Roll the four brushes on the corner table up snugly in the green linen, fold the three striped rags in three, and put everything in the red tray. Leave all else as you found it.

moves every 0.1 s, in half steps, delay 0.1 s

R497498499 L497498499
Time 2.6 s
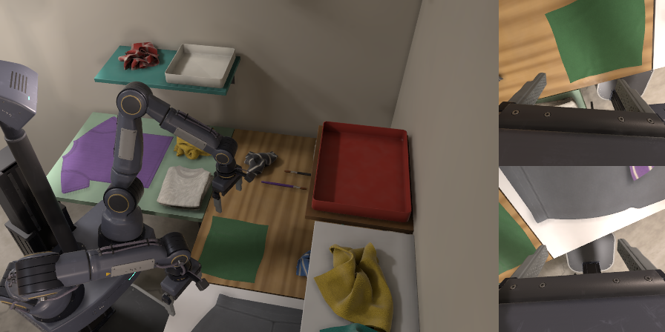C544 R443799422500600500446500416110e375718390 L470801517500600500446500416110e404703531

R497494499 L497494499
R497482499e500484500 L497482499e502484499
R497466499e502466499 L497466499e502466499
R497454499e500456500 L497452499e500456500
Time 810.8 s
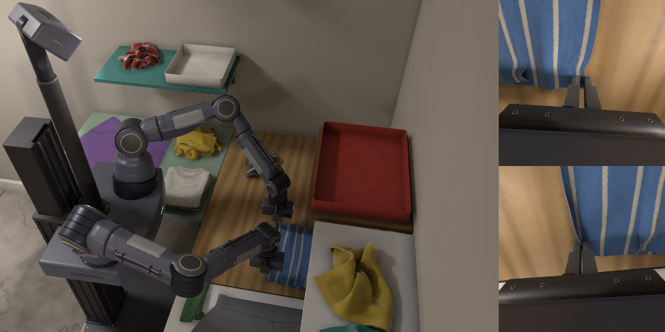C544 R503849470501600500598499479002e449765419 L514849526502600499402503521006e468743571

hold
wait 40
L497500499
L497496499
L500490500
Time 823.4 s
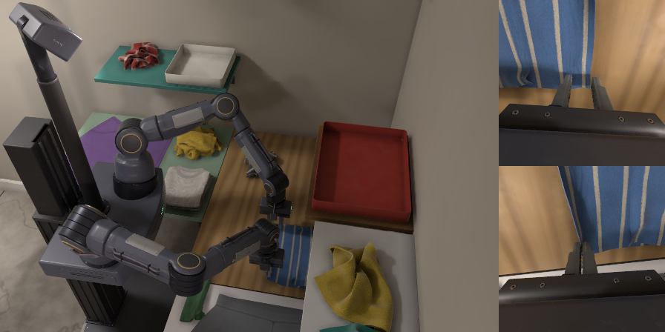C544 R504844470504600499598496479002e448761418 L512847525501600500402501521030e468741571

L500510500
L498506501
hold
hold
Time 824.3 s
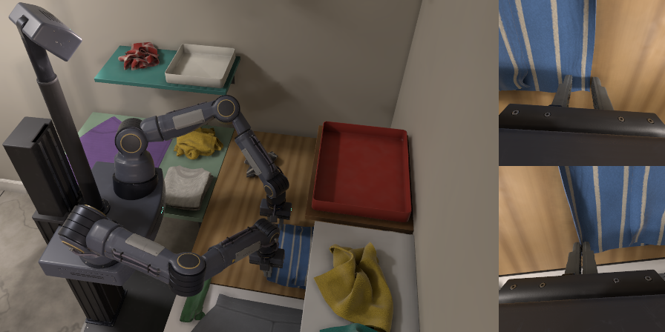C544 R504844470504600499598496479002e448761418 L512849525501600500402501521026e468743570

L496502500500500500496
hold
L496502500501500502496
hold
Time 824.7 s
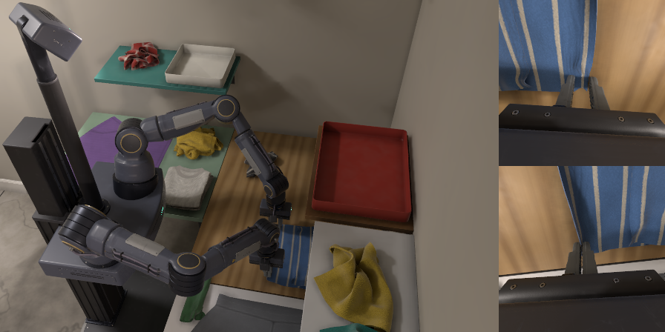C544 R504844470504600499598496479002e448761418 L512849525501600500402501520019e468743570

L496502500500500500497
hold
hold
hold
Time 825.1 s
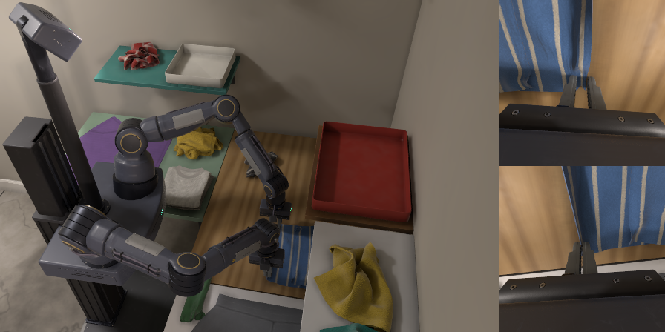C544 R504844470504600499598496479002e448761418 L512849525501600500402501521016e468742570

L496502500501500502496
hold
L498504501500500500497
hold
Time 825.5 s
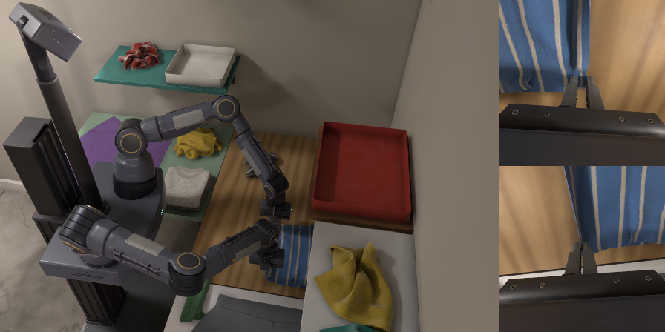C544 R504844470504600499598496479002e448761418 L512849524501600500402501521009e468743570

L496502500500500500497
hold
L496504500501500502497
hold
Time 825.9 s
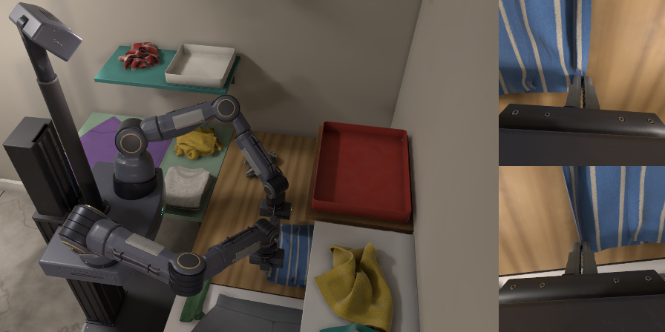C544 R504844470504600499598496479002e448761418 L512849524501600500402501521000e468742570

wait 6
L497504502500500500514
hold
hold
hold
hold
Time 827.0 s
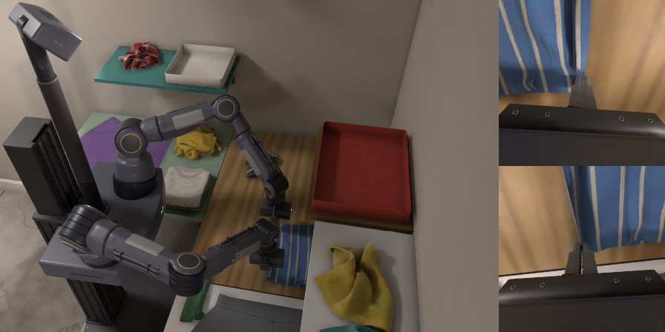C544 R504844470504600499598496479002e448761418 L512849525501600500402501521004e468743570

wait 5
L497504499500500500496
hold
hold
hold
hold
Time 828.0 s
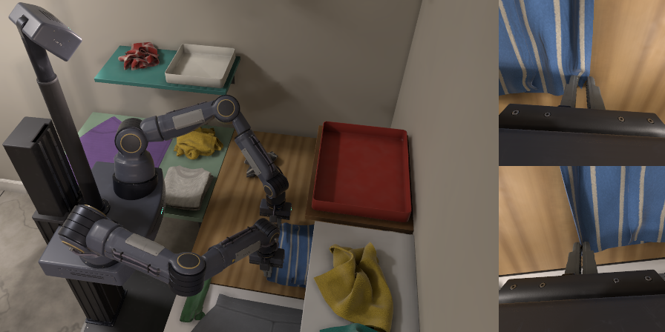C544 R504844470504600499598496479002e448761418 L512849525501600500402501521009e468743570

hold
L496504500500500500497
hold
L497504502501500502505
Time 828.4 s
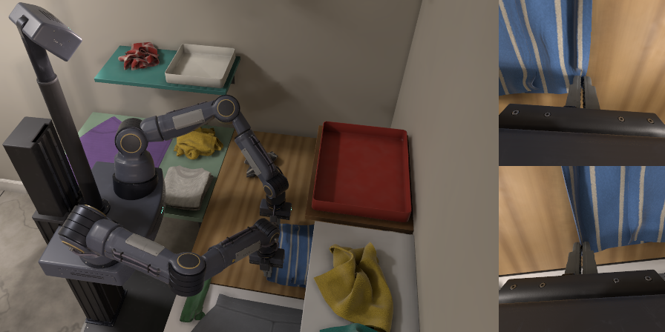C544 R504844470504600499598496479002e448761418 L512849524501600500402501521003e468743570

hold
L496504500500500500503
hold
hold
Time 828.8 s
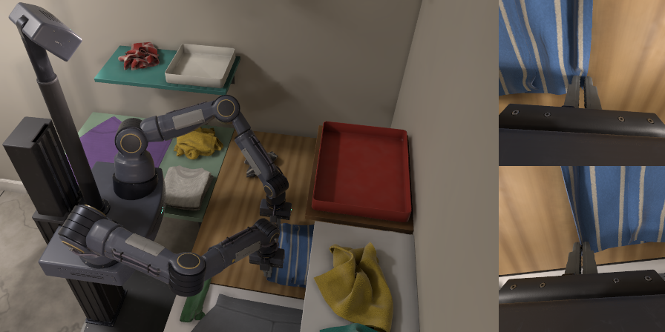C544 R504844470504600499598496479002e448761418 L512849524501600500402501521005e468743570

L497504502501500502497
hold
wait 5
L497498502500500500520
L498492501500500500523
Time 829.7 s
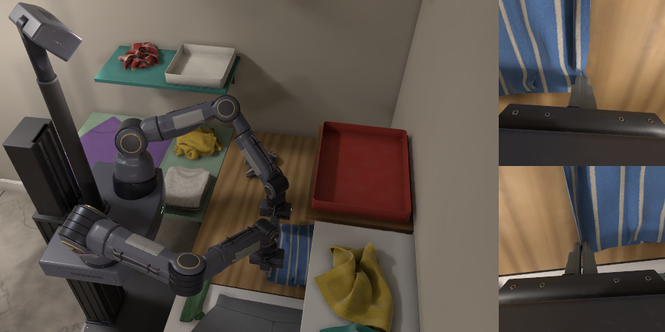C544 R504844470504600499598496479002e448761418 L512849524501600500402501521000e468743570

L498484501
L496480498500500500527
L495480499
L495480499500500500518
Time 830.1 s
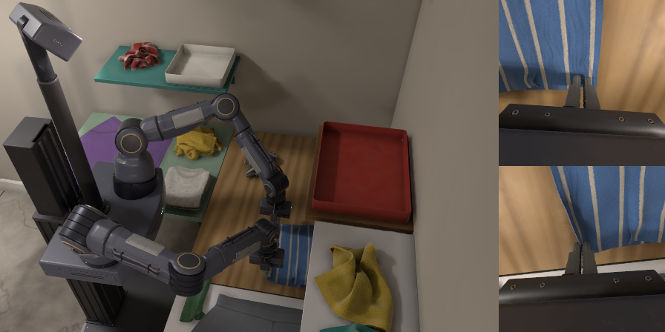C544 R504844470504600499598496479002e448761418 L512846525501600500402501521011e468741571

L494484501
L496488500
hold
hold
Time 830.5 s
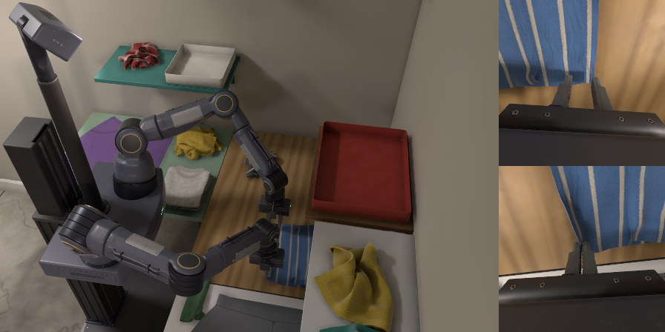C544 R504844470504600499598496479002e448761418 L511843525501600500402501521029e467738571

hold
L493504500500506500500
L488508500500512500500
L487510501500514500500
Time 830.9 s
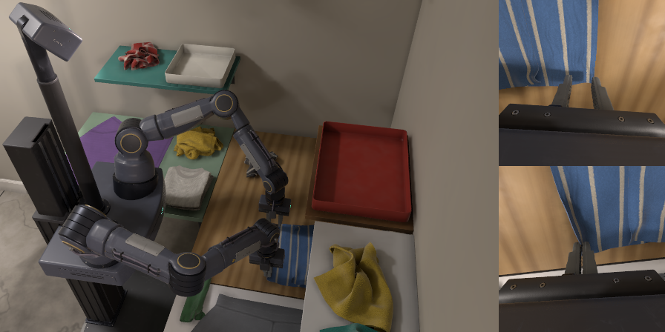C544 R504844470504600499598496479002e448761418 L511843524501600500402501522029e467738571

L488512500500514500500
L493512500
L497512499
L500512500
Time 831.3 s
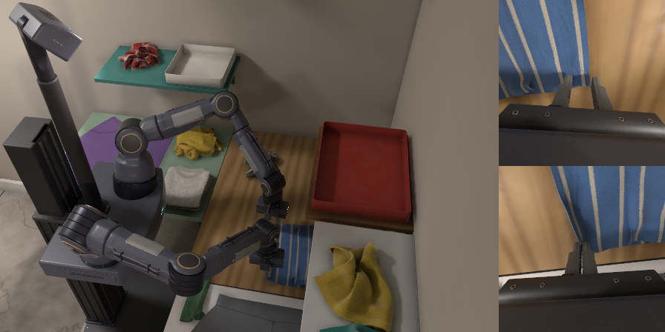C544 R504844470504600499598496479002e448761418 L509846524500600500405500531029e467740572

L497512499
L497510499
L497506499
hold
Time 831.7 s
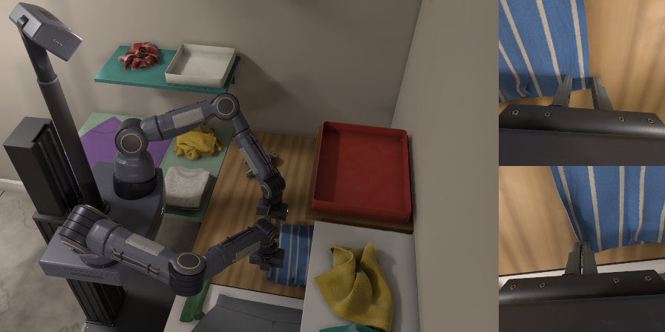C544 R504844470504600499598496479002e448761418 L509849524500600500405500531029e468741571

L500504500
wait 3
L497504499500500500496
hold
hold
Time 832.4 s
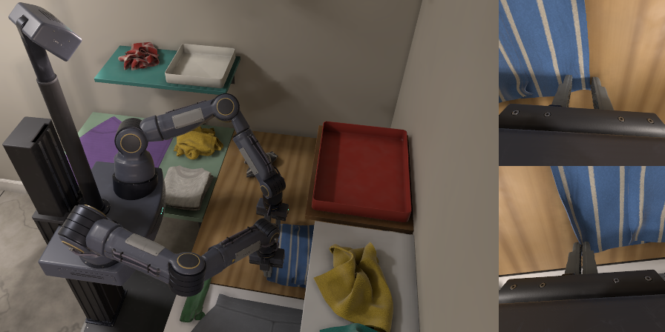C544 R504844470504600499598496479002e448761418 L509849524501600500405501530029e468741571

hold
hold
hold
L497504499500500500496
hold
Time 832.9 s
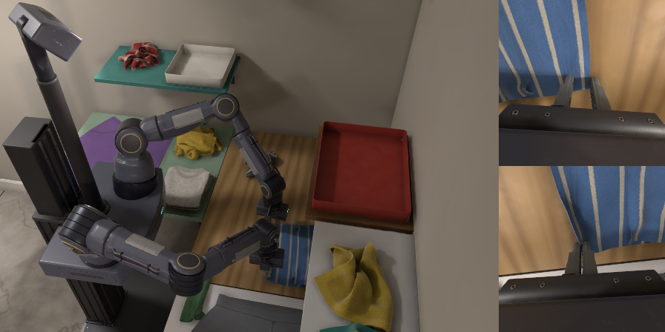C544 R504844470504600499598496479002e448761418 L509849524501600500405501530022e468741571

hold
hold
L497504502498500501496
hold
L496504500500500500497
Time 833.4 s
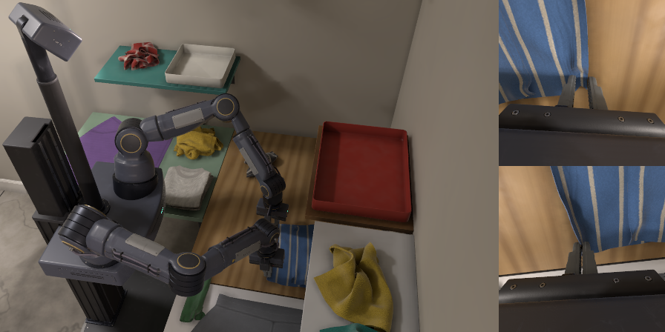C544 R504844470504600499598496479002e448761418 L509849524501600500405501531018e468741571

hold
L497504499500500500497
hold
hold
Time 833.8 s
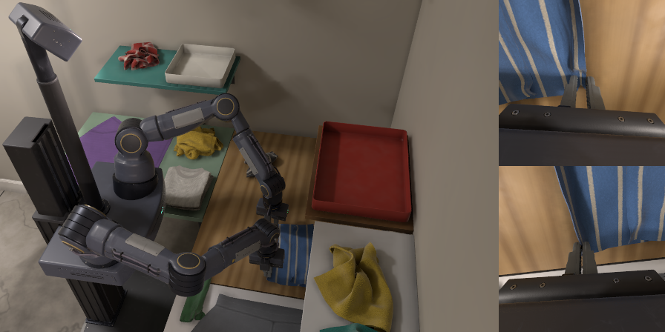C544 R504844470504600499598496479002e448761418 L509849524501600500405501531013e468741571

hold
L496504500500500500496
hold
hold
hold
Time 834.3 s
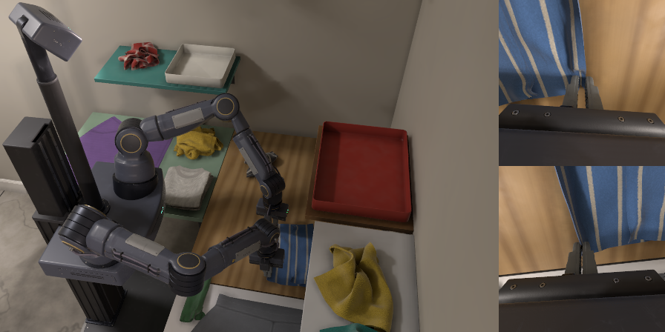C544 R504844470504600499598496479002e448761418 L509849524501600500405501531010e468741571

L497504502501500502497
hold
L497504499500500500504
hold
L496504500500500500497
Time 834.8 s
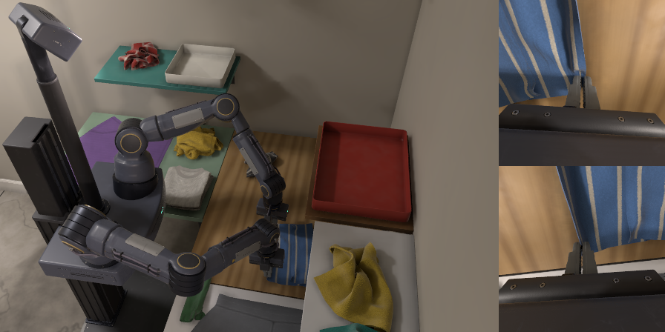C544 R504844470504600499598496479002e448761418 L509849524501600500405501531004e468741571

hold
L497504502500500500497
hold
L497504502501500502507
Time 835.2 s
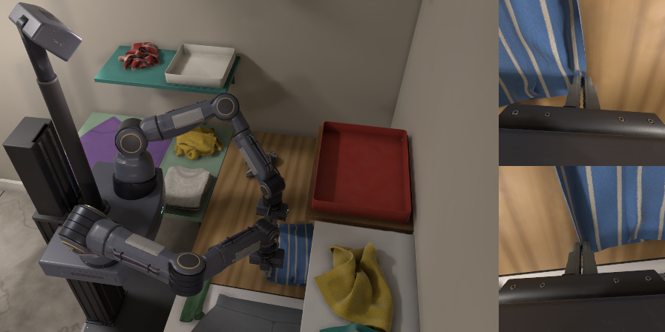C544 R504844470504600499598496479002e448761418 L509849524501600500405501531000e468741571

Le502514503
hold
L497504499
hold
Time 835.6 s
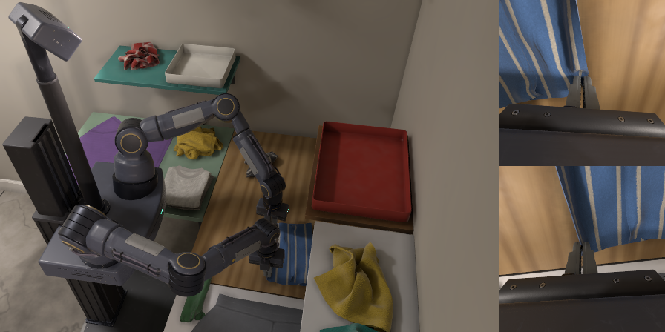C544 R504844470504600499598496479002e448761418 L509849524501600500405501531003e468742572

hold
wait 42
L497504499498500501497
hold
hold
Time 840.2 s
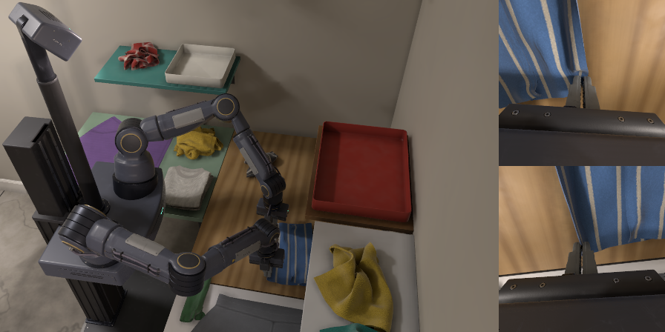C544 R504844470504600499598496479002e448761418 L509849524500600500405500531003e468742572

L497504499500500500506
L496504500500500500490
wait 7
L498498501500500500520
L500492500500500500529
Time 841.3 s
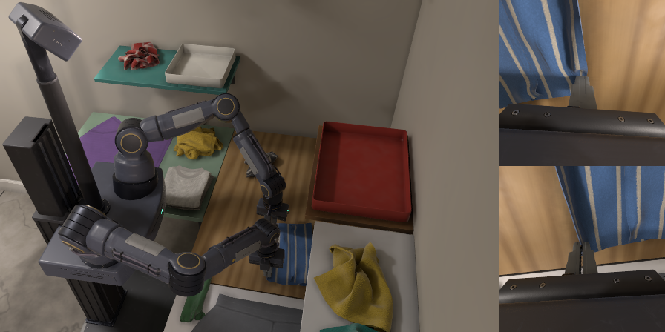C544 R504844470504600499598496479002e448761418 L509849524501600500405501531000e468742572

L500484500500502500500
L497480499500504500538
L497480499500504500500
L496480498500504500518
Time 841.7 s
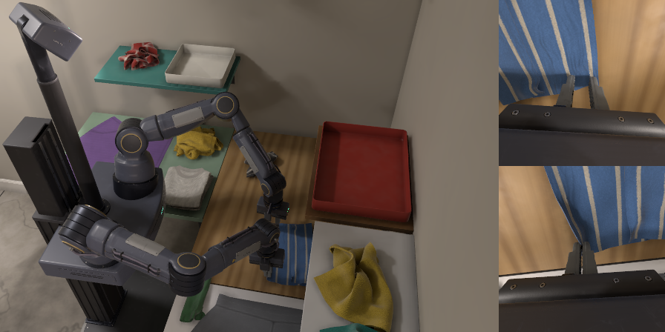C544 R504844470504600499598496479002e448761418 L509846524501600500405501532029e467740572

L497484499500504500500
L497488499500504500500
hold
hold
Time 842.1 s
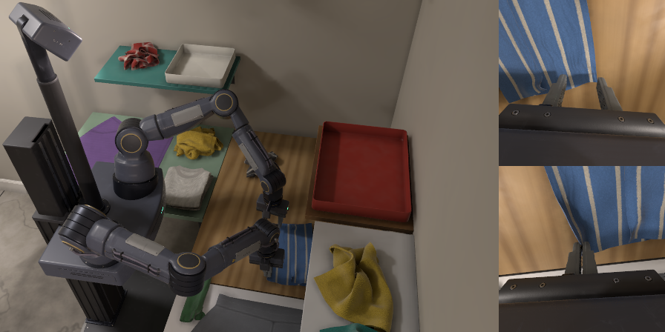C544 R504844470504600499598496479002e448761418 L509843524501600500406501535047e467738573

hold
L497502502500490500500
L495504503500478500500
L492504502500472500500
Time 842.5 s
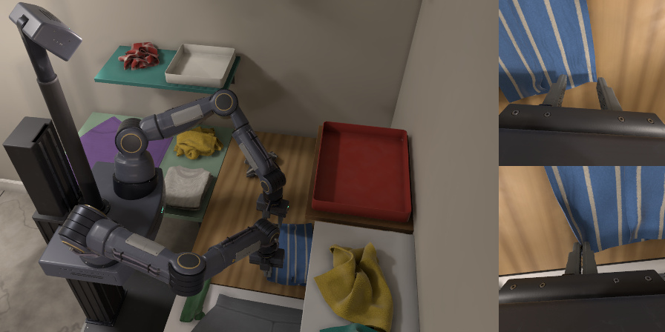C544 R504844470504600499598496479002e448761418 L509843524500600500406501533047e467738573

L490504503500470500497
L492506502500472500497
L494508501500474500500
L496510500500484500500
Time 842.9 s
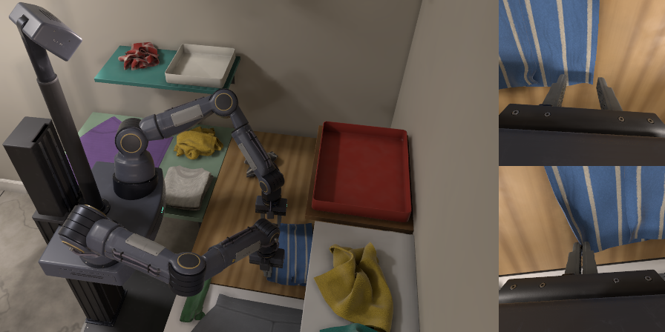C544 R504844470504600499598496479002e448761418 L507845525500600500401500513045e466737572

L498512501
L498512501
L498512501
L498510501
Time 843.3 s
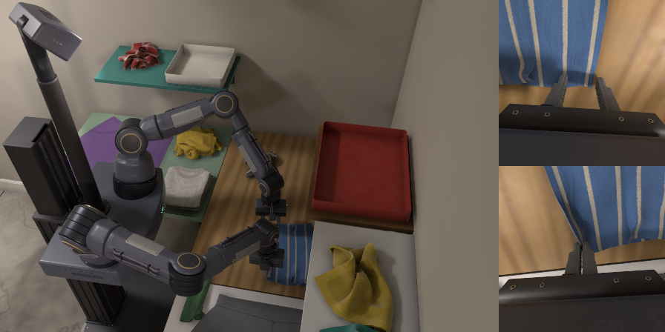C544 R504844470504600499598496479002e448761418 L507847525500600500400500505044e467739571

L498506501
L497502499
L497502499
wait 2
L499502498500500500497
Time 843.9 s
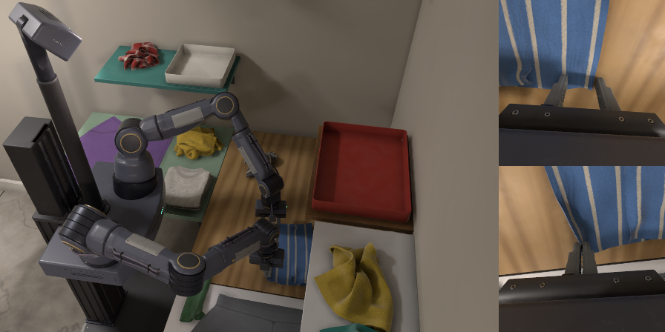C544 R504844470504600499598496479002e448761418 L507849525501600500400501506044e467739571

L500502500
L502502499500500500496
L502502499
L500500500500500500496
L502502499
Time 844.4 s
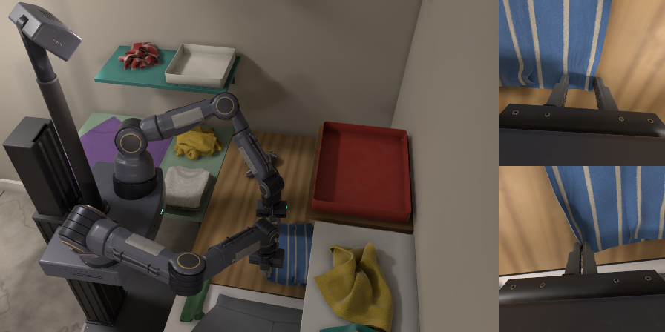C544 R504844470504600499598496479002e448761418 L508849525501600500400501505039e467740570

L502502499500500500496
hold
L500500500500500500496
L502500499
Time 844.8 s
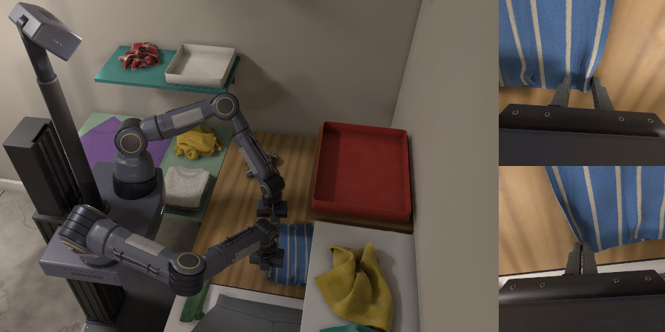C544 R504844470504600499598496479002e448761418 L509849525501600500400501505031e467740570

L502502499501500502496
hold
L500502500498500501496
L503502501
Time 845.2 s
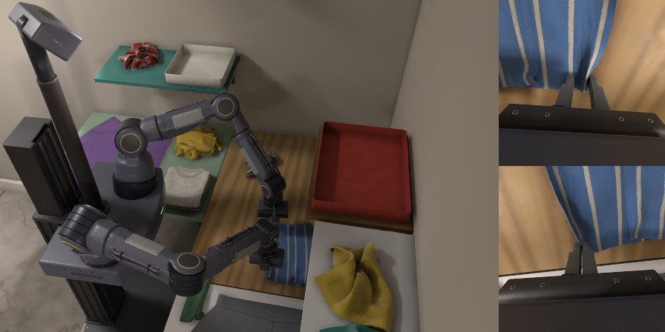C544 R504844470504600499598496479002e448761418 L509849525501600501400501505023e468740570

L503502501500500500497
hold
L500502500500500500496
L503502501
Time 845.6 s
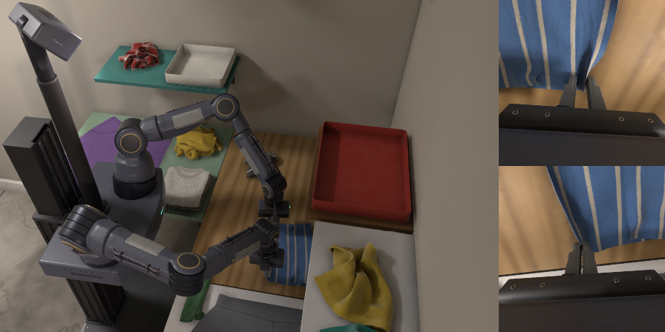C544 R504844470504600499598496479002e448761418 L510849525501600500400501505016e468741570

hold
hold
hold
L497500499500500500497
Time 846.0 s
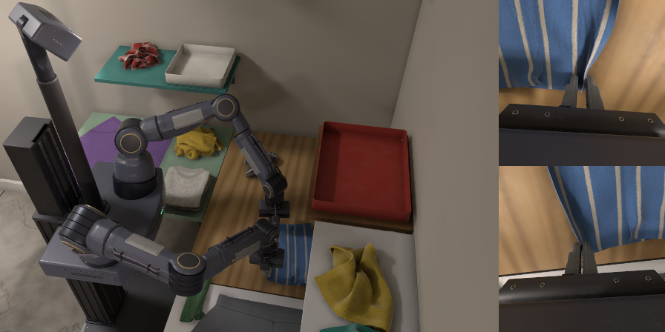C544 R504844470504600499598496479002e448761418 L511849525501600500400501505012e468741570

hold
L498498501500500500497
hold
L498500501500500500504
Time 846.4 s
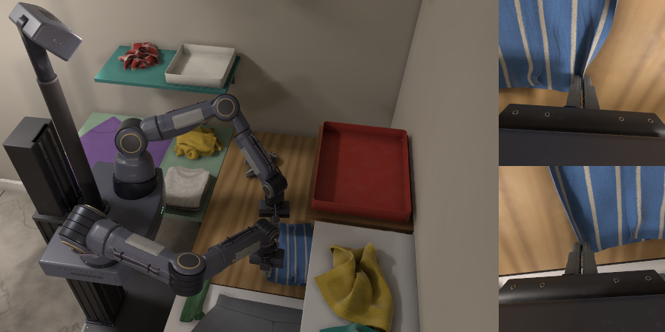C544 R504844470504600499598496479002e448761418 L510849525501600500400501505003e468741570

L497500499500500500497
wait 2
L498498501500500500506
hold
L498500501500500500506
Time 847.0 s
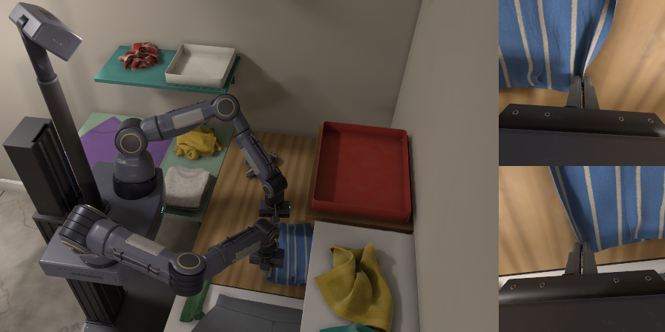C544 R504844470504600499598496479002e448761418 L510849525501600500400501505002e468741570

hold
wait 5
L499492498
L499486498
L499482498
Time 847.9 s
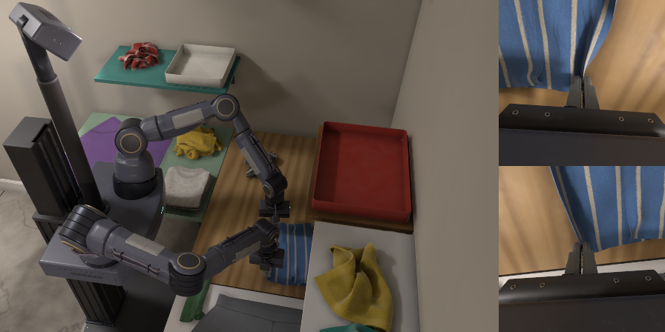C544 R504844470504600499598496479002e448761418 L510848525500600500400500505002e468741570

L500482500e497496507
L500482500e499500505
L500484500
hold
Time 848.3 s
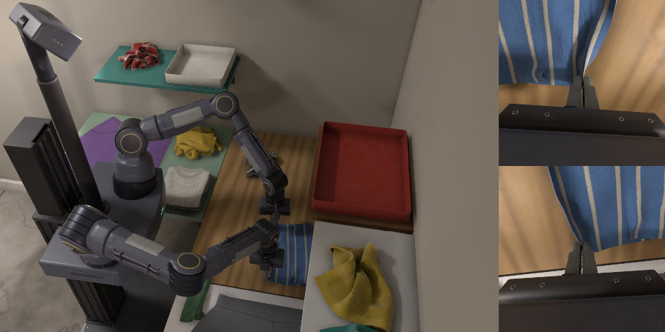C544 R504844470504600499598496479002e448761418 L511845525500600500400500505002e467739571

hold
L498498501
hold
R499498498 L500498500
R505492497502496499500 L503494498501500497500
R512484493501494497500 L510488497500500496500
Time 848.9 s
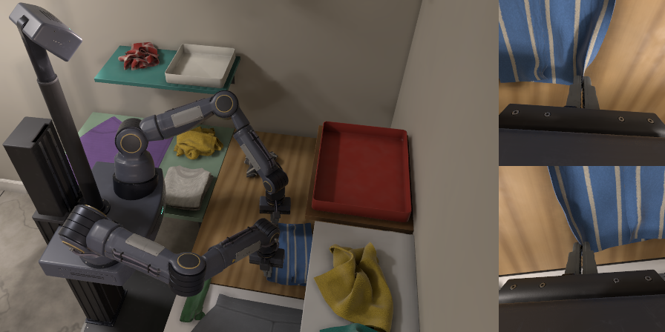C544 R504844470504600499598496479002e448761418 L511844525501600500400501505002e467739571

R519478489500492496500 L514486496500498493500
R522476489498492497500 L517486497500498493500
R524476490498492497500 L517484497499500494500
R524478493500492496500 L518484499499500494500
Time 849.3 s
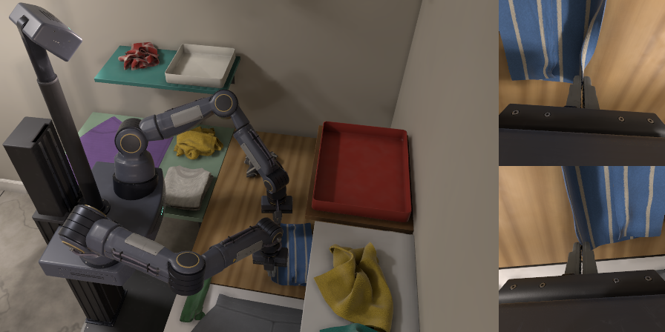C544 R508840468506600499599494485002e448759418 L514841524505600500400505504002e467737570

R526480493500492493500e501500502 L520486498499500491500
R529482494498492489500e501502502 L520488498500500488500
R531484497499494487500 L522488498500500488500
R532484499499494487500 L525486499499500487500
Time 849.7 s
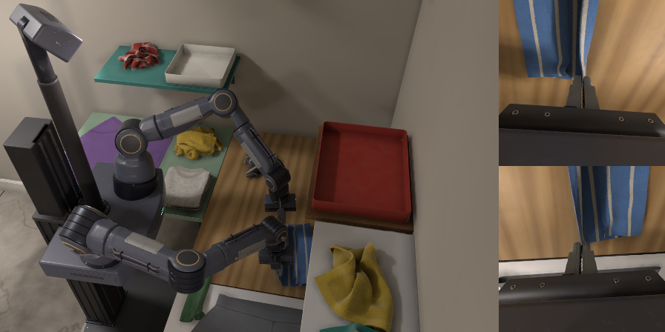C544 R514836466511599499599489490002e449758418 L518839524511599499401511504002e466736570

R534490498499494487500 L523490500499500487500
R534492498499494487500 L523494500499500487500
R535498500499496487500 L523498500501500486500
R537502499499498487500 L525502499501500486500
